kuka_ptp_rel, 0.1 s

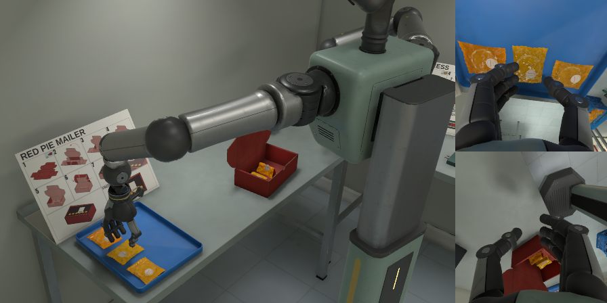R joints 99 53 -119 115 -67 5 -18, 419 -256 134, -13 10 -99, -97 21 15, 30, tips 0 -25 145, 23 23 147, 0 23 146, -23 23 147. L joints 96 91 -124 92 -62 -1 109, 344 608 69, 0 0 -100, -95 -31 0, 42, tips 0 31 145, 23 -29 147, 0 -29 147, -23 -29 146. Torso joints 815. Base. Camera -718 1028 1051, 69 -51 -52, -58 -81 2

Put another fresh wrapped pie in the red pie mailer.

R: PTP_REL {A1 -0.02, A2 -0.06, A3 0.00, A4 -0.12, A5 0.01, A6 0.06, A7 -0.05}
L: PTP_REL {A1 -1.75, A2 -1.52, A3 -1.05, A4 -1.31, A5 2.73, A6 0.82, A7 1.39}
L: GRIP(42.0)
